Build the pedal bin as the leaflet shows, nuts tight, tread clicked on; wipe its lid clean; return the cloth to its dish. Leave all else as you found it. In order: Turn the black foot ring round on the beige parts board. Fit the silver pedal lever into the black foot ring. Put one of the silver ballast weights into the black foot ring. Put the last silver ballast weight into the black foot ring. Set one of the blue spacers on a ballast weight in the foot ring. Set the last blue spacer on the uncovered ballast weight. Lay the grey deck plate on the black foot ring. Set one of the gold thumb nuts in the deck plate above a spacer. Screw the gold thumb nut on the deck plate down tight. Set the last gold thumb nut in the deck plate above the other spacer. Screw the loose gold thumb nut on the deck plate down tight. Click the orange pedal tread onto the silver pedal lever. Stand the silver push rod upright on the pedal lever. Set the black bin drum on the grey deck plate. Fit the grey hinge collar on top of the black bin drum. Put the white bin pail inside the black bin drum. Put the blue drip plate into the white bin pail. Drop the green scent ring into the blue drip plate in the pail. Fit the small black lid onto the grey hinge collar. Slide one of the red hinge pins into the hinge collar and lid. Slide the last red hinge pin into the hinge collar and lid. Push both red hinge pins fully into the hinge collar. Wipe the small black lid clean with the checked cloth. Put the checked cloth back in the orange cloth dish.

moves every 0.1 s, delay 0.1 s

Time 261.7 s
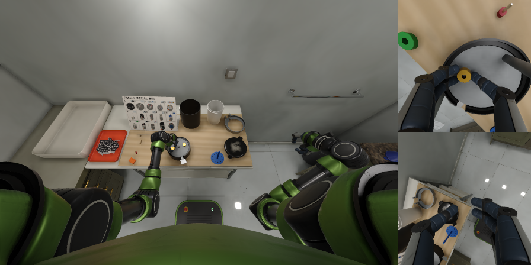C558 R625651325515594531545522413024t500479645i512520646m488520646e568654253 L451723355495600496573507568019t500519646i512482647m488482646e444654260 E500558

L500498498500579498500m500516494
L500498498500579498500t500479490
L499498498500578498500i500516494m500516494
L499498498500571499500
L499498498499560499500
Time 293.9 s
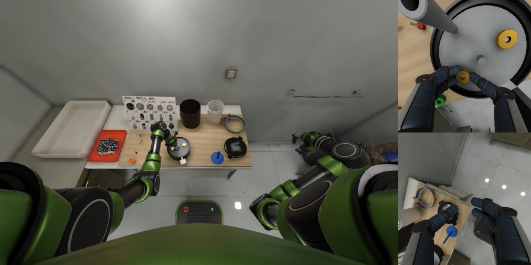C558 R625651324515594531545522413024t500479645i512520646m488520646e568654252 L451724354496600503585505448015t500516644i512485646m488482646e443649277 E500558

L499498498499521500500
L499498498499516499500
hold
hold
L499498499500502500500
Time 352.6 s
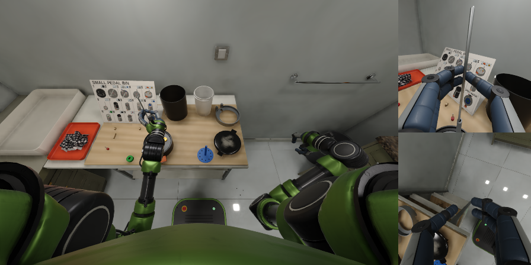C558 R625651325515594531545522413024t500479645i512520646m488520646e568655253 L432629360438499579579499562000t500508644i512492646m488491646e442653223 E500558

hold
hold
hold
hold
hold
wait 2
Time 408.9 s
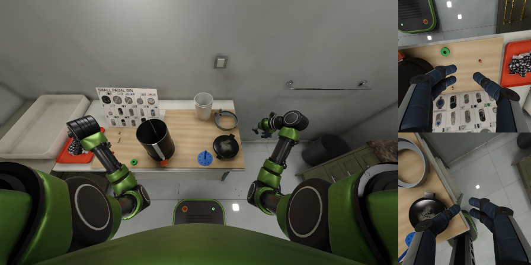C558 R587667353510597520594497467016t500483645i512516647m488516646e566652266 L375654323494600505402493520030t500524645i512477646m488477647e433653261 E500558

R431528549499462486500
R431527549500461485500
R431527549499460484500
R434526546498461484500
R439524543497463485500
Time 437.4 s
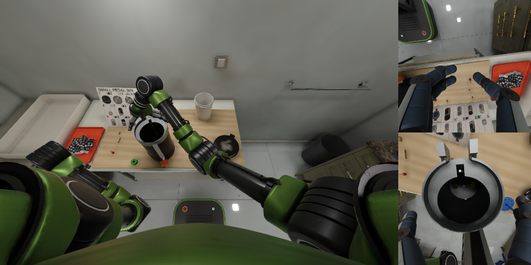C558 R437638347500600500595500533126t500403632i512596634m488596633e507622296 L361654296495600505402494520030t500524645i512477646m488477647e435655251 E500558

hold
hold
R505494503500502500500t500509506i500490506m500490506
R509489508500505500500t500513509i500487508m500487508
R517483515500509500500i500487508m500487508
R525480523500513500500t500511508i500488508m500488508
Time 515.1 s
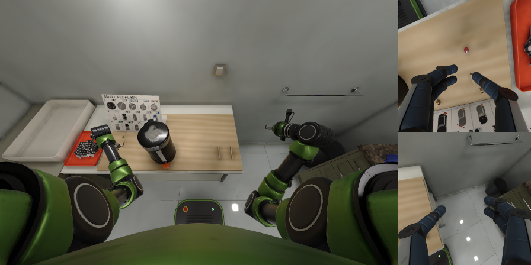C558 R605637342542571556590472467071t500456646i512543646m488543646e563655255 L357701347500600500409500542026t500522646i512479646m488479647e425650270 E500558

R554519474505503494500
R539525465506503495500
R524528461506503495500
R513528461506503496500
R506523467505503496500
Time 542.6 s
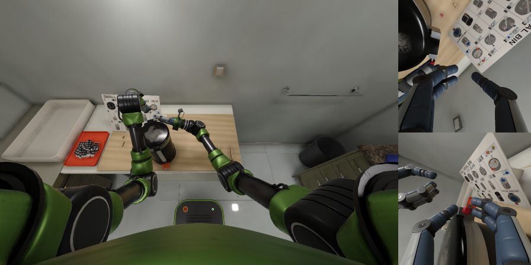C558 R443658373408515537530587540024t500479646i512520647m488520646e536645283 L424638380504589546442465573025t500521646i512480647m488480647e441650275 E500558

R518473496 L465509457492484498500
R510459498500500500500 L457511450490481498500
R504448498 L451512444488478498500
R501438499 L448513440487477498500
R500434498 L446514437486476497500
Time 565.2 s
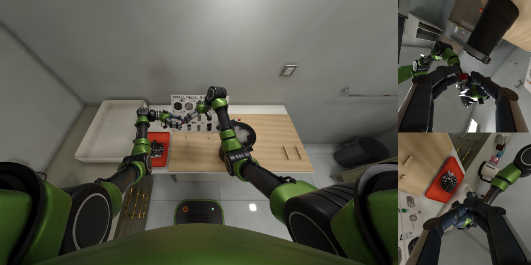C558 R483657369422551464478424439000t500496645i512507647m488504645e542638296 L474661366589496456542540582025t500522645i512480646m488479647e434640293 E500558

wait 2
Lt500496500i500503500m500504500
Li500504500m500505500
Lt500496500m500505500
Lt500495500i500504500m500505500
Li500504500m500505500
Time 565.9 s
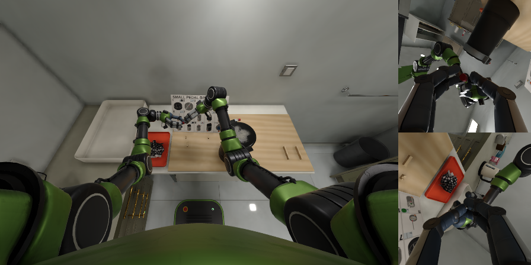C558 R483657368422551464478424439000t500496645i512507647m488504645e543638296 L474661366589496455542540581018t500518645i512483646m488484647e435640293 E500558

Lt500496500i500504500m500505500
Lt500495500i500504500m500505500
Li500504500m500505500
Lt500501500i500504500m500501499
Lt500501500i500504500
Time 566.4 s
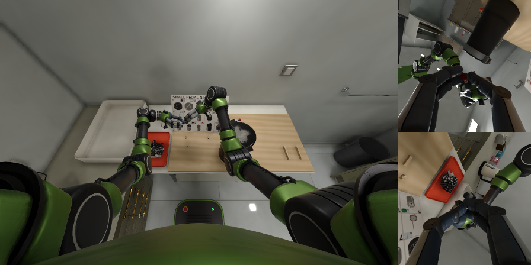C558 R483657369422551464478424439000t500496645i512507647m488504645e543638296 L474661366589496455542540581008t500513646i512489646m488488648e435640293 E500558

Li500504500m500500499
Li500504501
Li500504500
Lt500497499i500501499m500502499
Lt500492497i500503498m500506498
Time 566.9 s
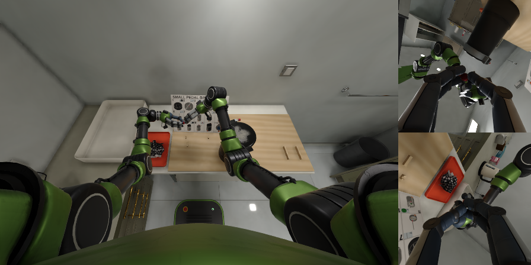C558 R483657369422551464478424439000t500496645i512507647m488504645e543638296 L474661366589496455542540581006t500514646i512494647m488487647e435640293 E500558

hold
Lt500495498i500501499m500505498
Li500501500m500507498
Li500501500
hold
Lt500496498i500501499
Lt500495498i500501499m500508497
hold
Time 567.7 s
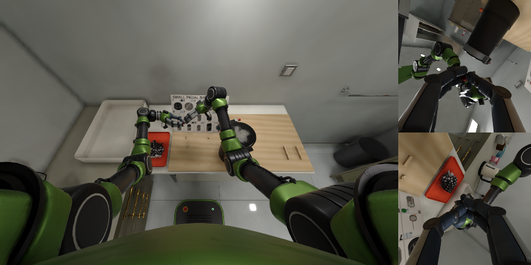C558 R483657368422551464478424439000t500495645i512507647m488504645e543638296 L474661366589496455542540581002t500511645i512497645m488488647e435640293 E500558

Li500501500
hold
Lt500494498m500509497
Rt500501498i500497498m500501500
Rt500491500i500506499m500510501
Rt500485501i500512500m500515501 Li500501499m500510496
Rt500484501i500513500m500515501 Lt500493497
Rt500490501
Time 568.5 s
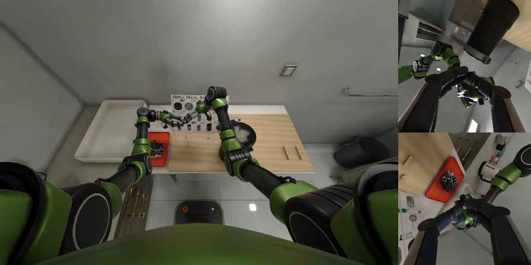C558 R483657368422551464478424439011t500486645i512513646m488513646e543638296 L474662366589496455542540581001t500511645i512498644m488488647e435640293 E500558

Li500501500
Lm500511496
R501499499
R505497500 Li500502499m500511495
R510494502 Lt500493497m500512495
R516490505
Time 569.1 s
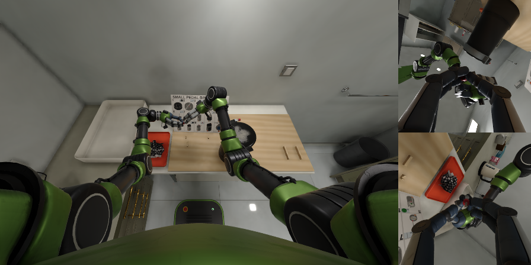C558 R483657369422551464478424439024t500479646i512520646m488520646e543638296 L474661366589496455542540581000t500510644i512499644m488488647e435640293 E500558

R520487507i500499500 Lt500492497
R520487507 L501499499
R516489506
R511492504 Li500502499m500513495
hold
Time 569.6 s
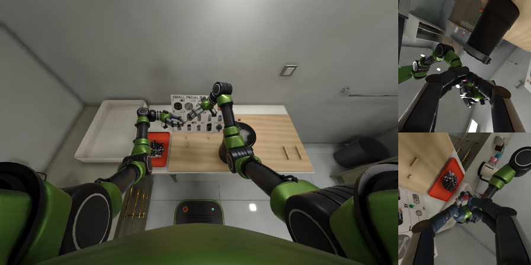C558 R490653372422551464478424439024t500479646i512520646m488520646e545637299 L474661366589496455542540581000t500510644i512500643m488488647e434640293 E500558

Lt500491497m500513494
hold
hold
hold
R507498500502500497500 L508498498501500502500
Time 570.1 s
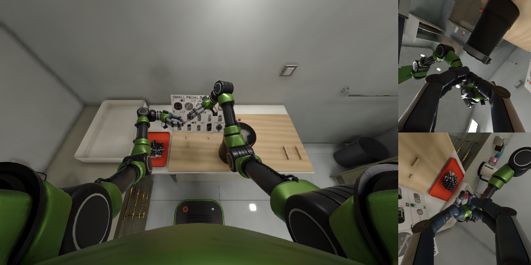C558 R491652372422551464478424439024t500479646i512520646m488520646e545636300 L474661366589496455542540581000t500510645i512500643m488488647e435640293 E500558

R515497501504500494500 L516497497501499504500
R528494503508499489500 L529496496502499507500
R540492505512499485500 L541495495502498510500
R554489508516498479500 L555493494503498514500
R566487510519498474500 L567493493504497517500i500503499m500514494
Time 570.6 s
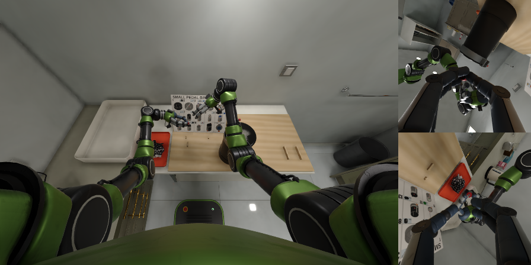C558 R499651374429563469470433432024t500479646i512520646m488520646e546636300 L483661366590504456538541583000t500510645i512500643m488488647e438642290 E500558

R576485512522497470500 L577491493505497520500
R582485513524497467500 L582491492505496521500
R582485513524497467500 L580490492505496520500
R577486511523497469500 L573491493504496518500
R567488509520498472500 L561493494504497515500
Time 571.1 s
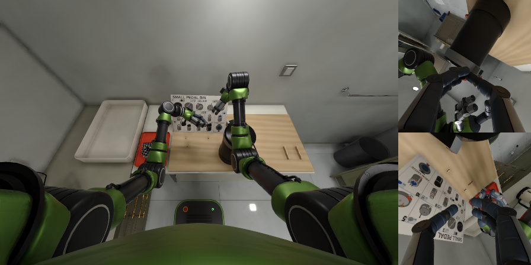C558 R529646380461592491453472416024t500479646i512520646m488520646e549638298 L512659364587530461523545586000t500510645i512501643m488488647e449646285 E500558

R556490507517498477500 L549497496503498512500
R542492506513499482500 L535502499
R530495504509499487500 L524506500501499504500
R518496502 L513507501
R509498500503500495500 L506504500
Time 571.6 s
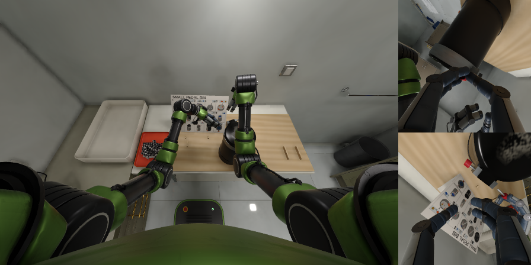C558 R549643383487599509451502413024t500479646i512520646m488520646e552641294 L528659363583542464515545588000t500510645i512501643m488488647e456645286 E500558

hold
R500499499501500499500
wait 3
Lm500515494
hold
L499499499
R498499498
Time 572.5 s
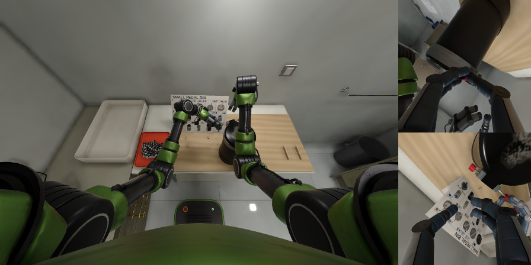C558 R550643383489599511452504413024t500479646i512520646m488520646e552641293 L530660363583543464515545588000t500510645i512501643m488488647e457645286 E500558

L498499499
hold
hold
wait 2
L501499499500499500500
L504499499500498500500
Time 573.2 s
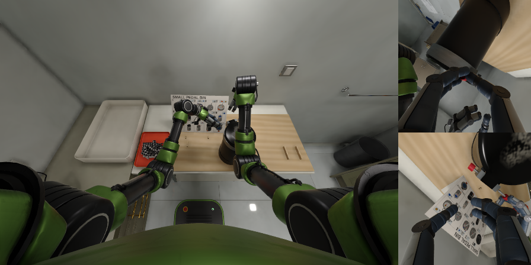C558 R550643383489599511452504413024t500479646i512520646m488520646e552641293 L529660363583543464515545588000t500510645i512501643m488488647e457645286 E500558

L506499499501497499500
L507499499501497499500
L507499500
L507500500
L507500501500499500500
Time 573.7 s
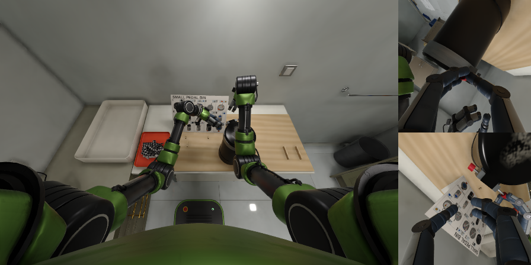C558 R550643383489599511452504413024t500479646i512520646m488520646e552641293 L532660364584542467512544589000t500510645i512501643m488488647e458645285 E500558

R500499499 L508500501
L508499502
L508499502
L509499502t500492497m500516493
hold
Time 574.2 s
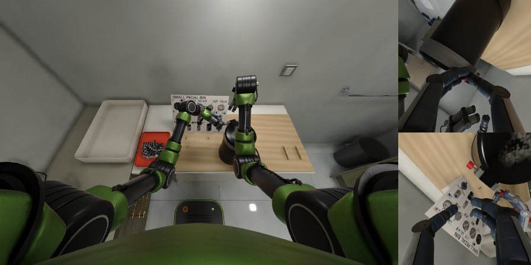C558 R550643383489599511452504413024t500479646i512520646m488520646e552641293 L534660365585542468512544589000t500510645i512501643m488488647e459644286 E500558

R500499499 L505499500
L499499498
hold
hold
hold
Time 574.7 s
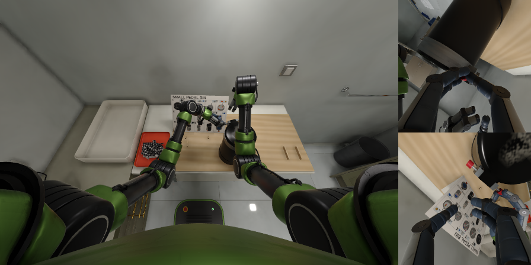C558 R550643383489599511452504413024t500479646i512520646m488520646e552641293 L535660365585542468512544589000t500510645i512501643m488488647e459644286 E500558

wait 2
Lt500495498i500501499m500509496
Lt500499500i500501500m500502500
Lt500501500i500499500m500499500
Lt500502500i500497500m500497500
Lt500503499i500496500m500496499
Lt500506499i500490501m500494499
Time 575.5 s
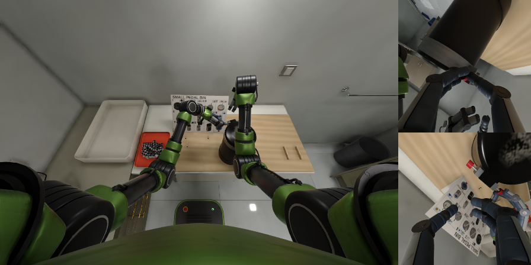C558 R550643383489599511452504413024t500479646i512520646m488520646e552641293 L535660365585542468512544589002t500512646i512500643m488487647e459644286 E500558

Lt500510500i500484503m500492500
Lt500507500i500485502m500496500
Lt500504501i500489502
Li500494501
hold
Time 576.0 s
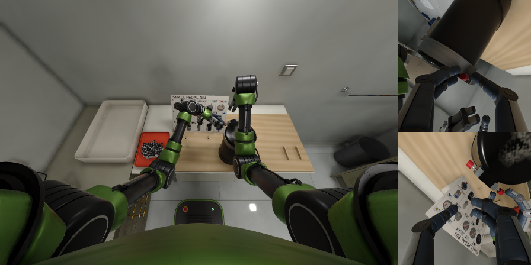C558 R550643383489599511452504413024t500479646i512520646m488520646e552641293 L535660365585542468512544589023t500521645i512484646m488480647e459644286 E500558

hold
R501500492502507502500t500493500i500507500m500507500 L493497499
R502501486503515504500t500485500i500516500m500515500 L486495500i500499500
R502502478505524507500t500477500i500523500m500522500 L476493500
R503502472506530508500t500474500i500527500m500526500 L467491499500499501500
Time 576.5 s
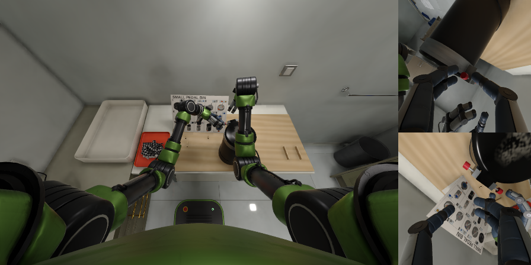C558 R550643381488598514444505417042t500470646i512528647m488529647e552642292 L532659365585542468512544589024t500522646i512481646m488480647e458644286 E500558

R503502469507534509500t500472500i500528500m500528500 L458491496501496504500
R503503467508536509500t500473500i500524500m500525500 L450492490501492507500
R503503467508537510500t500472498i500529498m500529498 L440494484502488511500
R503503468507536510500t500480497i500521497m500521497 L431494479502485514500
R503502472506531509500 L423495476502482517500
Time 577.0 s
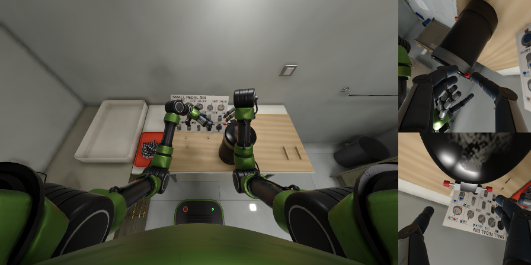C558 R552644370486594530413502451125t500428646i512570647m488570647e551648280 L514657363584549476500543590024t500522646i512480646m488480647e453648280 E500558

R503501477505525507500 L418495474502481518500
R502501485503517504500 L415495473502480519500
L414495473502480519500
L414495473502479520500
L414495473502479520500
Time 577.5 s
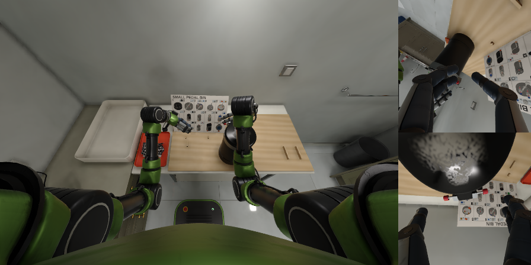C558 R553645364488591539403497478126t500421644i512577644m488578645e551651274 L482655354573569499467537587024t500522646i512480646m488480647e446653266 E500558

R500499499500500500500 L414495473501480520500
L414495473500480520500
L414495473498480519500
L414495474496480519500
L414496474493480519500
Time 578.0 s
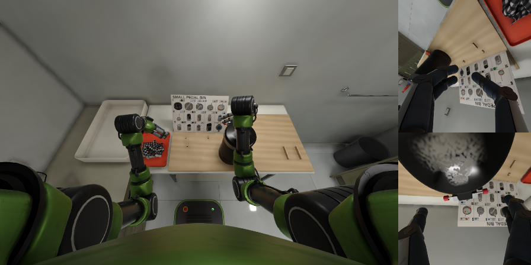C558 R553645364488591539403497478126t500421644i512577644m488578645e551651274 L448654345551585517436523574024t500522646i512480646m488480647e443655255 E500558

R500500499 L414496475492479519500
L414496475491479518500
L414495475491479518500
L414495475490479518500
L416496475490480518500
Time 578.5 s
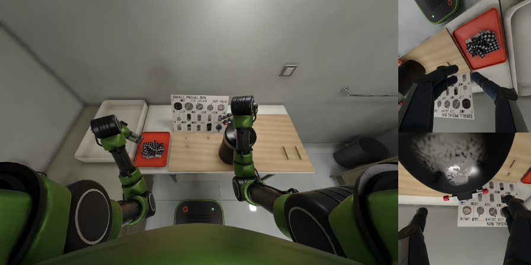C558 R553645364488591539403497478126t500421644i512577644m488578645e551651274 L414653335524595518415512551024t500522646i512480646m488480647e441655256 E500558

L420496477490481517500
L427497479491482516500
L437497482493485514500
L448497485494487512500
L460497488495491509500
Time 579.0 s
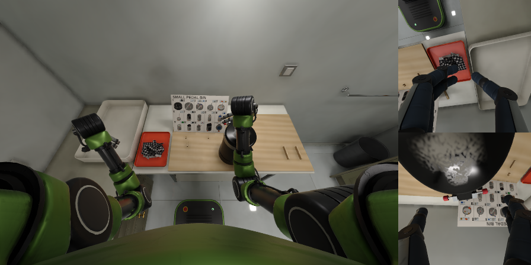C558 R553645364488591539403497478126t500421644i512577644m488578645e551651274 L385652327501600510404498528024t500522646i512480646m488480647e435654260 E500558

L472498491496493506500
L483499494498496504500
L492499497
hold
hold
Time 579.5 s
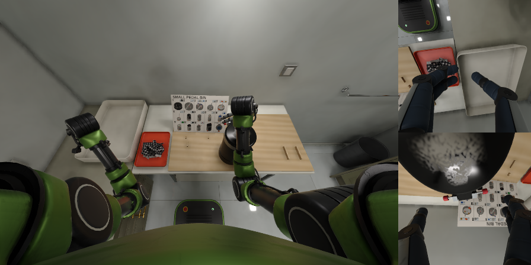C558 R553645364488591539403497478126t500421644i512577644m488578645e551651274 L375652324494600505402493521024t500522646i512480646m488480647e433653262 E500558

hold
R500505501
R499511503
R498518506
R497522508500499501500
R497523508
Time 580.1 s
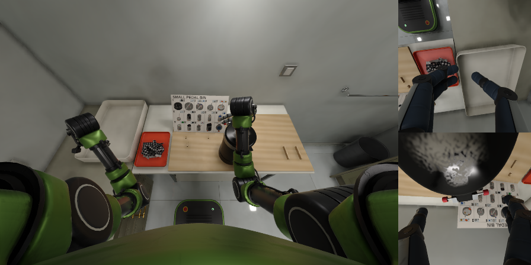C558 R552648365488591539403497478126t500421644i512577644m488578644e551651273 L375651324493600505402492520024t500522646i512480646m488480647e433653262 E500558

R497522508
R498519506
R498516505
R499511503
hold
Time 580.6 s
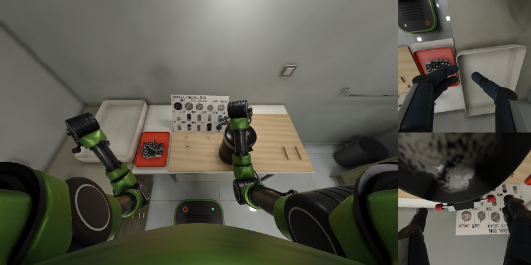C558 R551656368487591538403496477126t500421644i512577644m488578644e552652271 L375651324493600505402492520024t500522646i512480646m488480647e433653262 E500558

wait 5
R501499499
hold
hold
Rt500509502i500493502m500492502
R501499499t500513502i500490502m500489502
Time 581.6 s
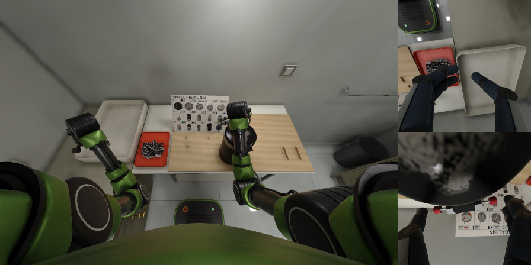C558 R551658369487591539403496477126t500421644i512577644m488577645e552652271 L375651324493600505402492520024t500522646i512480646m488480647e433653262 E500558

Rt500510502
Rt500513500i500487501m500488501
R501499499501501500500t500512500i500487500m500487500
Rt500511500i500488500m500488500
Rt500497500i500500501m500488500
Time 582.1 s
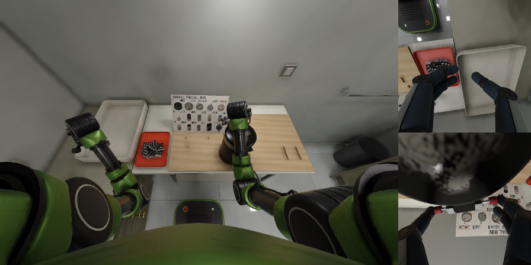C558 R551658369488591539403496477106t500438645i512564646m488559647e552652271 L375651324493600505402492520024t500522646i512480646m488480647e433653262 E500558

Ri500501501m500488500
Rm500488500
R502500500500501500500m500488500
Rt500511501i500492501m500497500
Rt500525502i500482502m500491500
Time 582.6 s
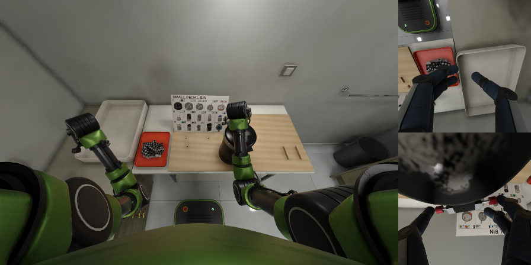C558 R551658369488591539402496478102t500434645i512565646m488542647e552652270 L375651324493600505402492520024t500522646i512480646m488480647e433653262 E500558

R501499499500501501500t500536500i500472502m500483498
Rt500534498i500469501m500481497
R501499499t500532494i500465497m500479495
R501498499500501500500t500530492i500465495m500481495
Rt500531491i500461494m500485496
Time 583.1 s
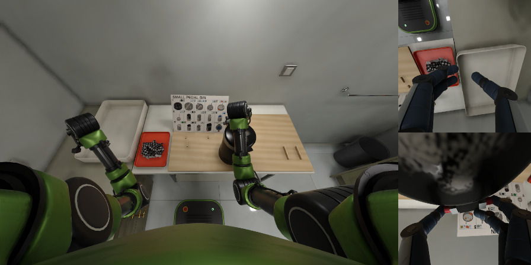C558 R551658369487591539402495479062t500458646i512554647m488521643e551652270 L375651324493600505402492520024t500522646i512480646m488480647e432653262 E500558

Rt500527493i500464496m500492499
R500498498500501500500t500499500i500482500m500527506
Rt500499500i500478499m500535506
R500498499i500476499m500532504
Rt500505500i500475498m500511500
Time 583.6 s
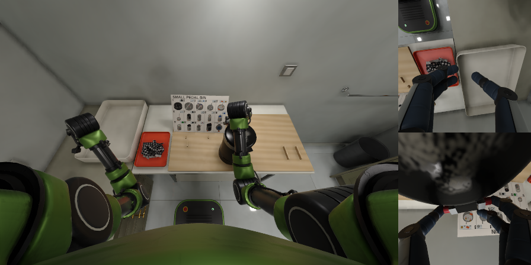C558 R551658369487591539402495480073t500454646i512552646m488536647e552652271 L375651324493600505402492520024t500522646i512480646m488480647e433653262 E500558

R502497499500501500500t500508500i500475498m500499499
Rt500510500i500474498
Rt500512500i500473497m500497500
Rt500514499i500471496
Rt500516499i500470495
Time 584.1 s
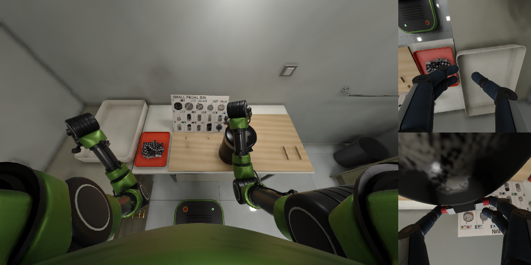C558 R552658369488591539402495481075t500452646i512548647m488540647e552651271 L375651324493600505402492520024t500522646i512480646m488480647e433653262 E500558

Rt500517499i500468495
Rt500519498i500467494
Rt500520498i500465494
Rt500522498i500463493
Rt500523498i500462493
Rt500524497i500460492
Rt500526497i500459491
Rt500527496i500457490
Rt500528496i500456490
Rt500529496i500454489
Rt500531495i500453489
Rt500532495i500452488
R501499499t500533494i500451488
Rt500534494
Rt500535493
Rt500536493
Rt500525497i500461493m500512500
Rt500515501i500469498m500521500
Rt500508503i500473501m500522500
Rt500505503i500476501
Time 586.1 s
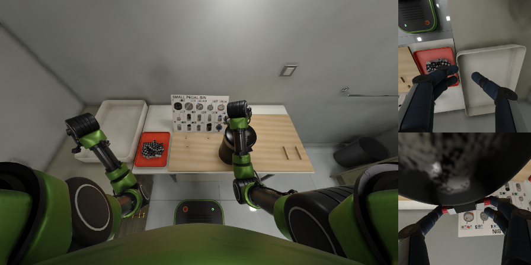C558 R552658369488591539402495481078t500453646i512549647m488548647e552651271 L375651324493600505402492520024t500522646i512480646m488480647e433653262 E500558

Rt500503503i500479502
Rt500501502i500482501
R502501499t500499501i500486501
Rt500497500i500490501
Rt500495499i500493500
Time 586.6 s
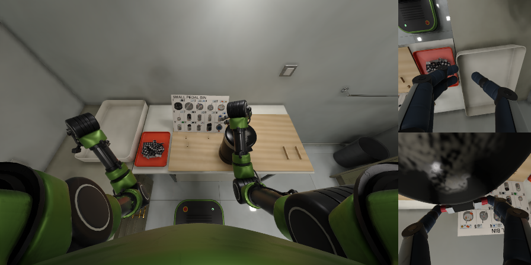C558 R552657370488591539402495481089t500448649i512547650m488562647e552651272 L375652324494600505402493520024t500522646i512480646m488480647e433653263 E500558

Rt500493499i500497500
R503499498t500492497i500500499
R503495496t500492498i500503499
R503488494t500494498i500505499
R503481491i500507499
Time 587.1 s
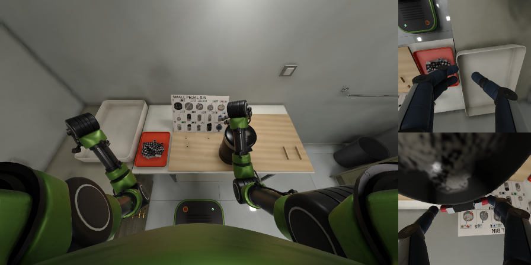C558 R552657369488591539402495481099t500439647i512549649m488562647e552651272 L375651324493600505402492520024t500522646i512480646m488480647e433653262 E500558

R504476489i500509498
R504474487i500510498
R504475488i500508498
R503479490
R502485492
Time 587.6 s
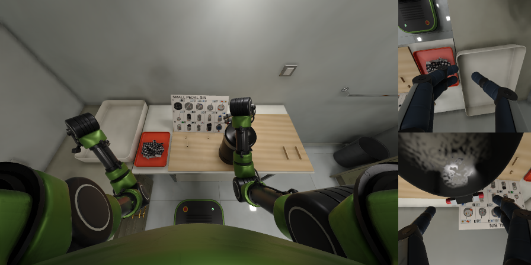C558 R553649366488591539402495481108t500436646i512560647m488562647e552651273 L375651324493600505402492520024t500522646i512480646m488480647e433653262 E500558

R502491495
R501495497
hold
hold
hold
